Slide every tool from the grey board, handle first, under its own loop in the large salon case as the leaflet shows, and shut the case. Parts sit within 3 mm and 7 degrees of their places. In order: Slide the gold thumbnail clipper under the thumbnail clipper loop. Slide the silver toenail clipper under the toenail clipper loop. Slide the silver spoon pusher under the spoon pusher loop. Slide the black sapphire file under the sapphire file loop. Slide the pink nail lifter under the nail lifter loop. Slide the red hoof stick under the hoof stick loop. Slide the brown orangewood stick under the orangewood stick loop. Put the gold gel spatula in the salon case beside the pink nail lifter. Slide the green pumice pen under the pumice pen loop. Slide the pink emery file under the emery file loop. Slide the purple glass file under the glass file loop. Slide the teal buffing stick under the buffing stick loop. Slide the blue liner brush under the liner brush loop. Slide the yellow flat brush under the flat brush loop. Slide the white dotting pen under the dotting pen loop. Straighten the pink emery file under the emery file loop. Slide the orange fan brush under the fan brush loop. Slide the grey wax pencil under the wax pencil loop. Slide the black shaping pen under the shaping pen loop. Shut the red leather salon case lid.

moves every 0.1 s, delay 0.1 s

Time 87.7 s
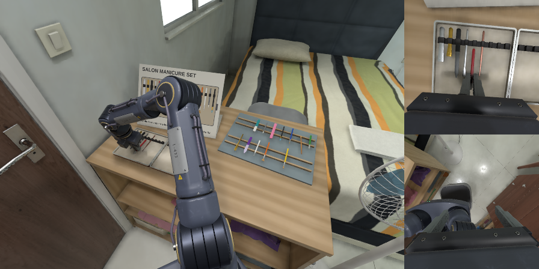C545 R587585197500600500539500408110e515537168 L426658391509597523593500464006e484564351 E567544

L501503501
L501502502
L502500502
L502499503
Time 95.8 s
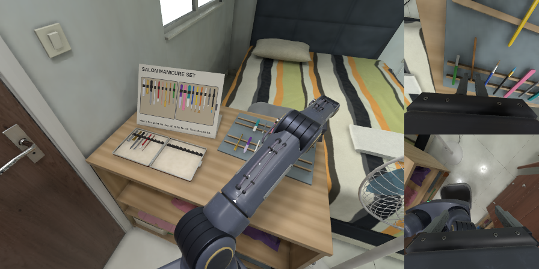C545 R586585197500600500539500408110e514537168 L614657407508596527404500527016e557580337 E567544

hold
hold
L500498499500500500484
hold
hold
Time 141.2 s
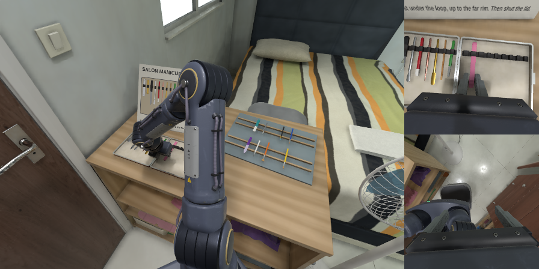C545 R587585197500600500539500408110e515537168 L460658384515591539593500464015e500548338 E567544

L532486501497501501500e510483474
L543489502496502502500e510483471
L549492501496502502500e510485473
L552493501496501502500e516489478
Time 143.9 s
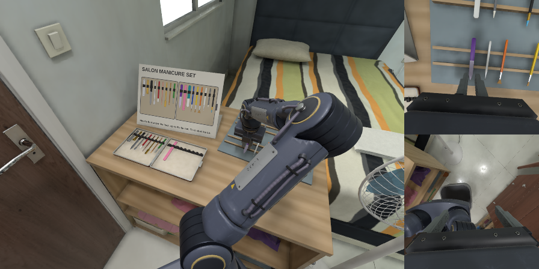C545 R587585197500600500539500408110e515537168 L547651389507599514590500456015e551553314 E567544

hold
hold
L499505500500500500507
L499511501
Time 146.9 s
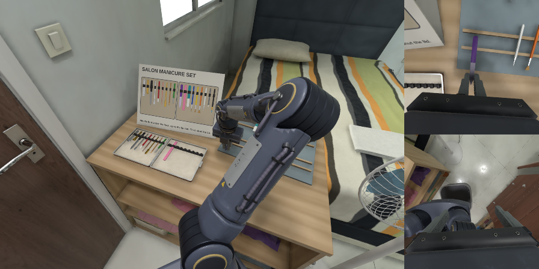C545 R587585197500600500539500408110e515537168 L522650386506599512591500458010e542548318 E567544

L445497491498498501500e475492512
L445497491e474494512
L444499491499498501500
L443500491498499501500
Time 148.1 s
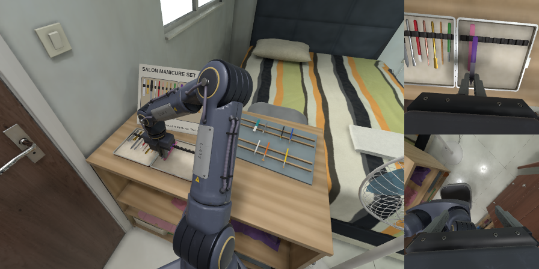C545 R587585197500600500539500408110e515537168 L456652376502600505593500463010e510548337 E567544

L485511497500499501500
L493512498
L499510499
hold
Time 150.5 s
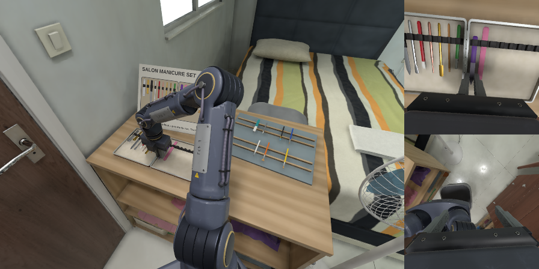C545 R587585197500600500539500408110e515537168 L454659382501600505593500464010e508556346 E567544

L503499506
L501499502501500499500
hold
hold
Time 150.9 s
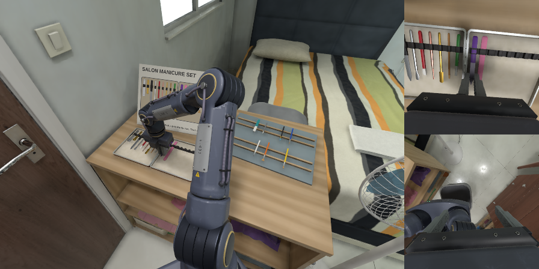C545 R587585197500600500539500408110e515537168 L455659385502600505593500464010e509557347 E567544

hold
hold
hold
hold
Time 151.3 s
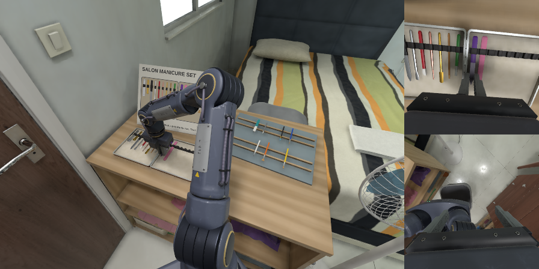C545 R587585197500600500539500408110e515537168 L455659385502600506593500464010e508557347 E567544

hold
hold
hold
hold
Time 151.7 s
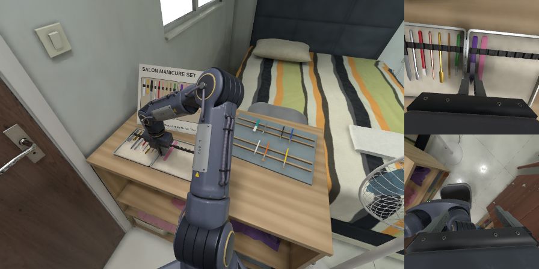C545 R587585197500600500539500408110e515537168 L455659385502600506593500464010e509557347 E567544

hold
hold
hold
hold
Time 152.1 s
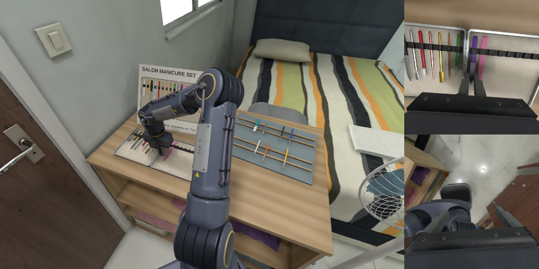C545 R587585197500600500539500408110e515537168 L455659385502600506593500464010e509557347 E567544

hold
hold
hold
hold
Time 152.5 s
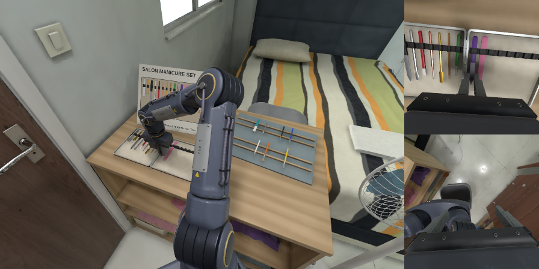C545 R587585197500600500539500408110e515537168 L455659385502600506593500464010e509557347 E567544

L500499499500500500510
L500499499500500500504
hold
L500499500
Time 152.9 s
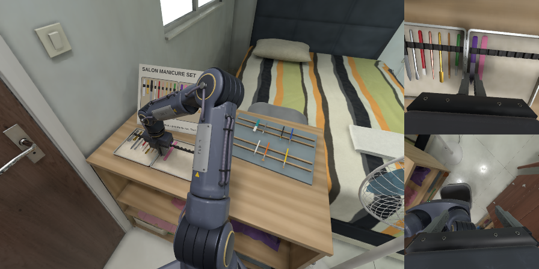C545 R587585197500600500539500408110e515537168 L455659385502600505593500464015e509557347 E567544

hold
hold
L500497499
L500492499
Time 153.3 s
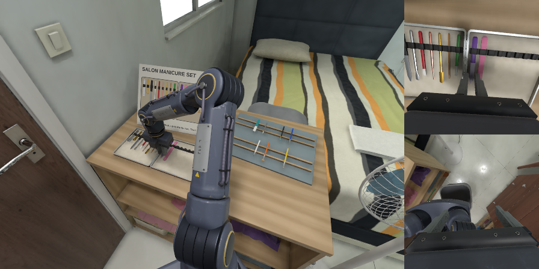C545 R587585197500600500539500408110e515537168 L455659385502600505593500464014e509557347 E567544

L503488500
L512486503502500500500e508492491
L524486506503500499500
L537488510503501498500
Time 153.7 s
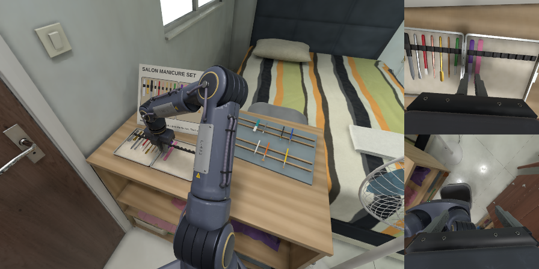C545 R587585197500600500539500408110e515537168 L458654386502600507593500464014e510555344 E567544

L545491513504501498500
L550493515505502498500e518490483
L552494516505502497500e519492484
L553494516505501497500e519494486
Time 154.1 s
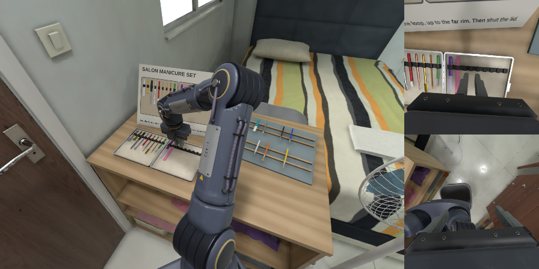C545 R587585197500600500539500408110e515537168 L477651392505599513592500462014e516550337 E567544

L551495515505501498500e517496487
L552496515505502498500e518498488
L552497516505502497500e518500491
L552497516505501497500
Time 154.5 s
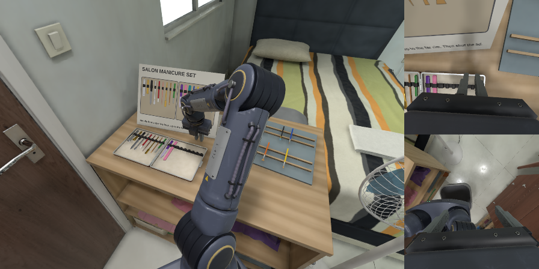C545 R587585197500600500539500408110e515537168 L498649399509598519592500460014e524548332 E567544

L552498516505501497500
L554497517505502497500
L552498517505502498500e521508495
L551498517506501498500e523510495
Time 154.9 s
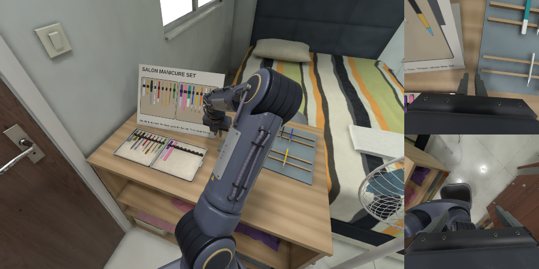C545 R587585197500600500539500408110e515537168 L519649406513596526591499458014e531549329 E567544

L552499517506501497500e523511496
L552499517505501497500
L551499517505501498500
L552500518505502498500
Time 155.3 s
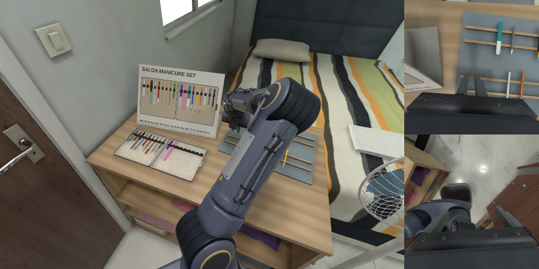C545 R587585197500600500539500408110e515537168 L541649414516593532590500457014e541554328 E567544

L548500517505502497500
L540501515504501498500e518517502
L530502512504500498500e516516502
L519503509
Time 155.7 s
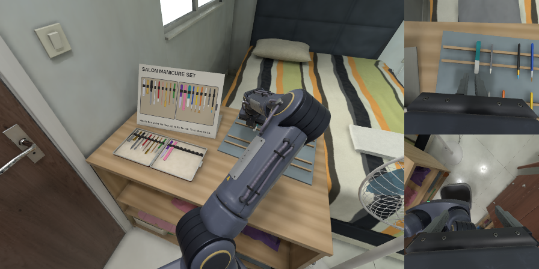C545 R587585197500600500539500408110e515537168 L559649420518591537590500455014e549560328 E567544

L510502506
hold
L500499500
hold
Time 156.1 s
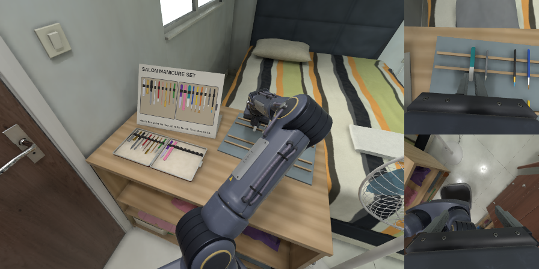C545 R587585197500600500539500408110e514537168 L563650423519590539590500456014e552564329 E567544

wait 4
L498499499
hold
hold
hold
L501504501500501500509
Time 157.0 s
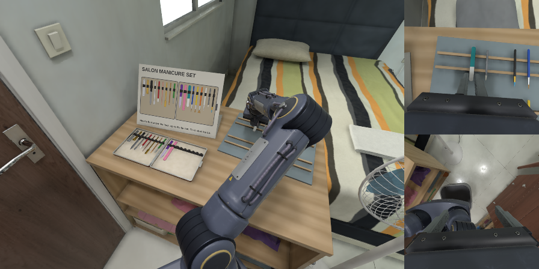C545 R587585197500600500539500408110e514537168 L563650423519590539590500456014e551564329 E567544

L501509502
L501510502
L500507501501500500500
L500505501
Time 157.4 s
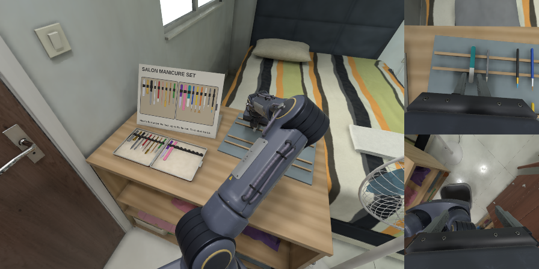C545 R587585197500600500539500408110e514537168 L564654424520590539589500455023e552566331 E567544

L500505500
L500505500
L500505499
hold
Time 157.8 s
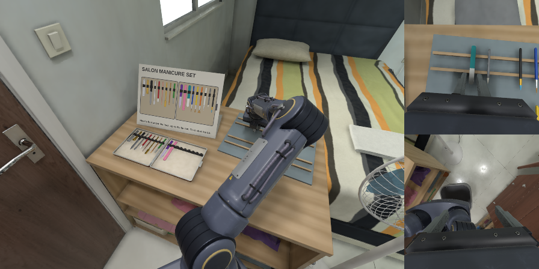C545 R587585197500600500539500408110e514537168 L564656424520590539589500455023e552567332 E567544

hold
hold
L499499500500500500477
hold
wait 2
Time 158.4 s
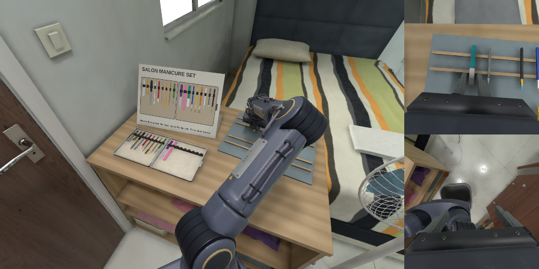C545 R587585197500600500539500408110e514537168 L564657424519590539589500455022e552567332 E567544

hold
hold
L499498499
L499493499
L498488498
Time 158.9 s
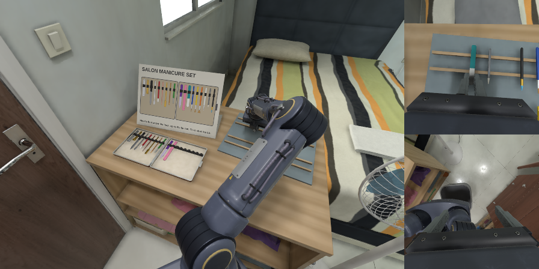C545 R587585197500600500539500408110e514537168 L564657424519590539589500455011e552567332 E567544

L493486491
L485488483
L475490475500499500500e488476485
L466493469499499500500e483473484
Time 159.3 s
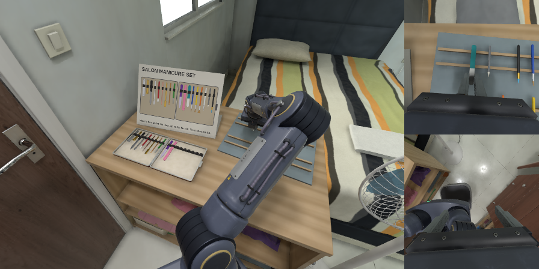C545 R587585197500600500539500408110e514537168 L560652420520590539589500455011e550562329 E567544

L461494466499499500500e478471484
L457495465499499500500
L455497467499498501500
L454498468
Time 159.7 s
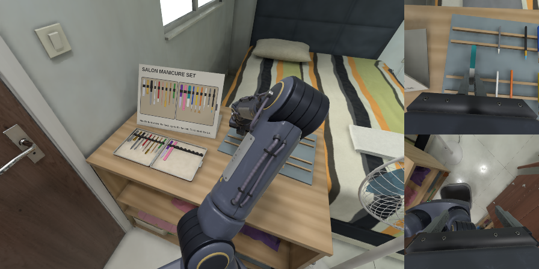C545 R587585197500600500539500408110e514537168 L544650406519590539590500456011e541550323 E567544

L454498470
L452498471499499500500e461480491
L452499474e463484491
L451499474499498501500
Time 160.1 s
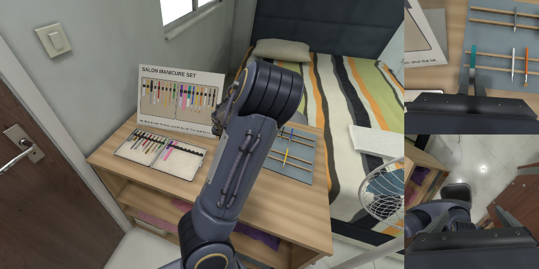C545 R587585197500600500539500408110e515537168 L525649394518591539591500458011e525541319 E567544

L451500476
L450500477
L449501480500498500500
L449501482499498500500e465496493
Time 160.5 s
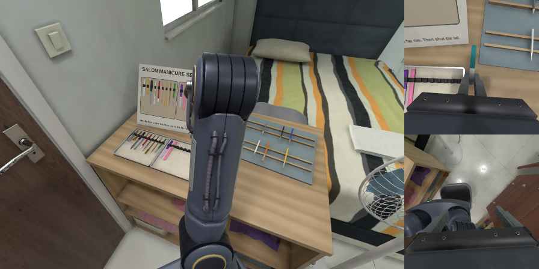C545 R587585197500600500539500408110e515537168 L505649385517591538591500459011e507535315 E567544

L448502483
L448502484499499501500
L448504485
L448504488500498501500
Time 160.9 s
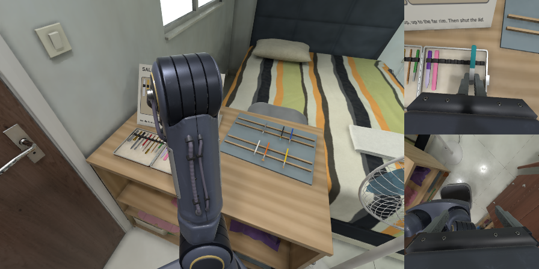C545 R587585197500600500539500408110e515537168 L484650378516591538592500461011e493534312 E567544

L451505491
L456506493
L467508496499499501500
L479510497
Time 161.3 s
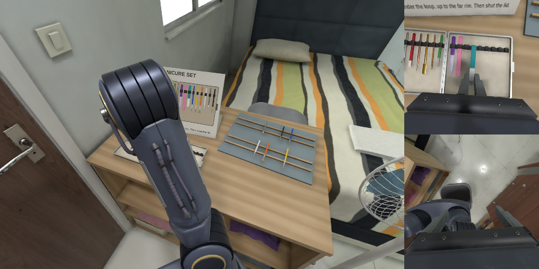C545 R587585197500600500539500408110e515537168 L465653374515591538593500462011e477537309 E567544

L490511499
L496512499
L500507500
hold
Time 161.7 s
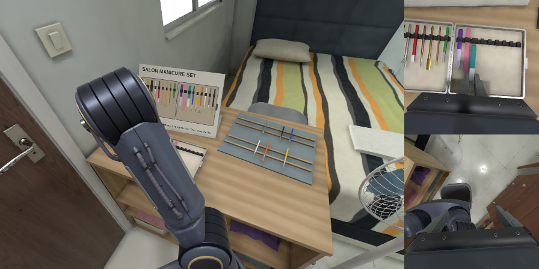C545 R587585197500600500539500408110e515537168 L461658374515592537593500463011e468540309 E567544

hold
L501500500
hold
L501501500
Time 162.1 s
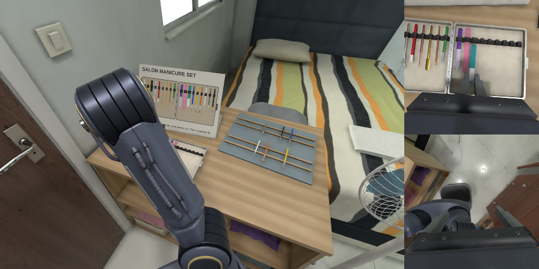C545 R587585197500600500539500408110e515537168 L461658374514592537593501463011e467540309 E567544

L501502500501499500500
L502502501
L502501502
L502500503
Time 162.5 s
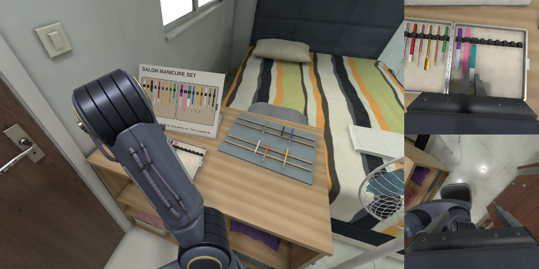C545 R587585197500600500539500408110e515537168 L461659375514591538593501464011e466541310 E567544

L502500504
L503499507
L504499510
L505499512
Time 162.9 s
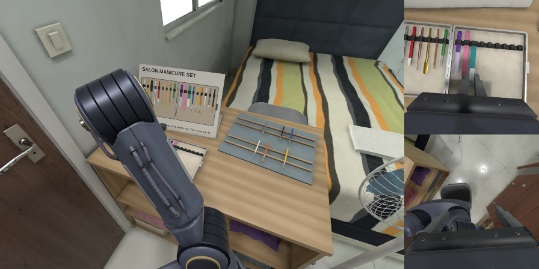C545 R587585197500600500539500408110e515537168 L462659377514591538593501464011e466541311 E567544

L506499515
L506499514
L506499513
L504499509
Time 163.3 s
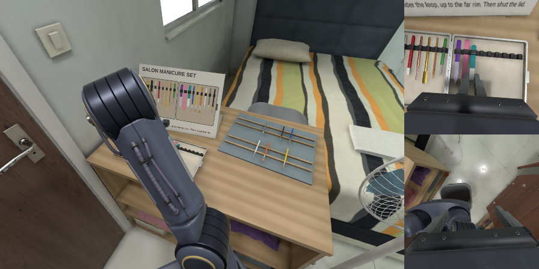C545 R587585197500600500539500408110e515537168 L464659382514591538593501464011e466542314 E567544

hold
hold
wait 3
L501500499
hold
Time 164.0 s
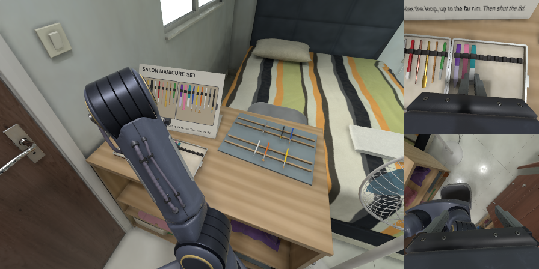C545 R587585197500600500539500408110e515537168 L465659384514591538593501464011e466543316 E567544

hold
hold
L501499500500500500510
L501499500500500500504
hold
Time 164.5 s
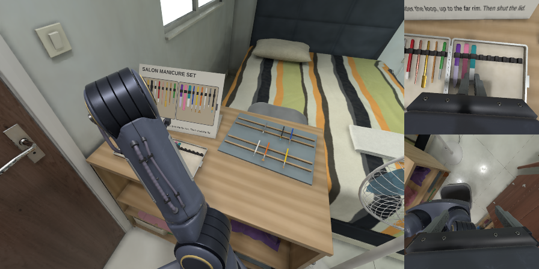C545 R587585197500600500539500408110e515537168 L465659384514591538593501464011e466543316 E567544

hold
hold
L500494499
L502489498
L509487495e518490495
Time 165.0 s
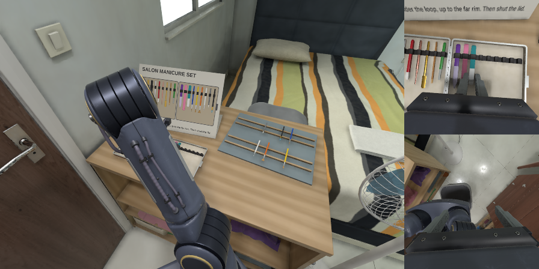C545 R587585197500600500539500408110e515537168 L465659384514591538593501464015e467543315 E567544

L520488491500501499500e525488494
L532489487e532486493
L542491484
L549493484500501500500
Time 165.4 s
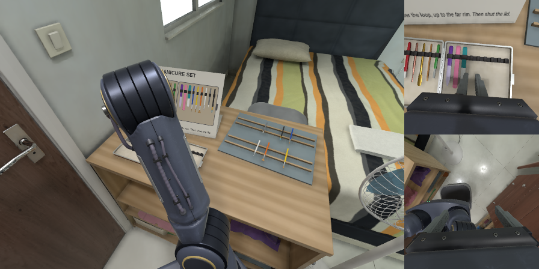C545 R587585197500600500539500408110e515537168 L473654381515591538593500463015e477538313 E567544

L552494485
L554495487
L555495489501501500500
L555495492501502499500
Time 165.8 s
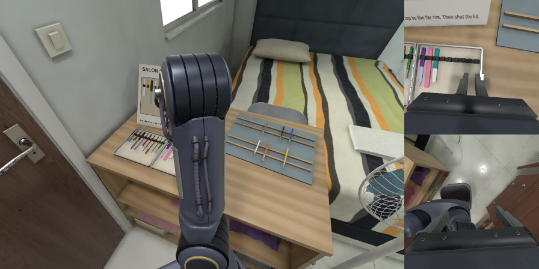C545 R587585197500600500539500408110e515537168 L493651375515591538593501462015e499534311 E567544

L554496495
L554497498
L555497500500501500500
L555497502
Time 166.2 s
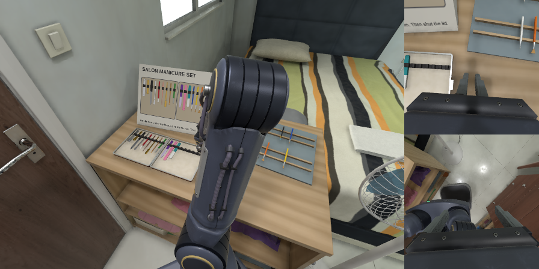C545 R587585197500600500539500408110e515537168 L516650373516591539592501461015e516534305 E567544

L556497504500502499500
L554497507
L554497510501502499500
L554498512
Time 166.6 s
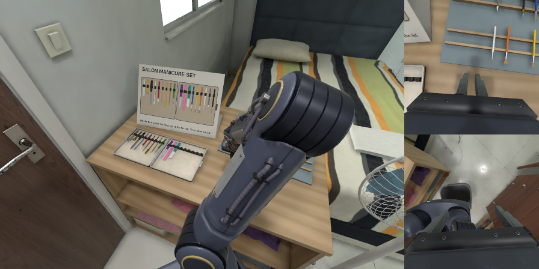C545 R587585197500600500539500408110e515537168 L538649375516591538591500459015e534538300 E567544

L552498514e540523491
L552498516500501499500e539525494
L551498518e535526498
L550499521501502499500e530526503
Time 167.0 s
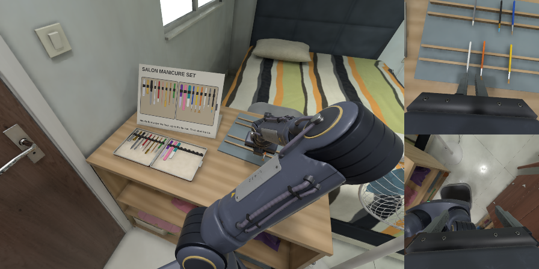C545 R587585197500600500539500408110e514537168 L560649381517591538591501458015e551548296 E567544

L548499524e527528506
L549499526e525529511
L547499528501501499500e522530515
L545500530e519531520
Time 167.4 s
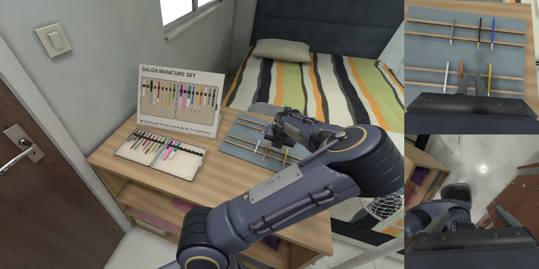C545 R587585197500600500539500408110e514537168 L580649390518590539590501457015e563559299 E567544

L542501531e516532524
L535501529500501499500e511528524
L526501524e507523522
L516500518501501499500
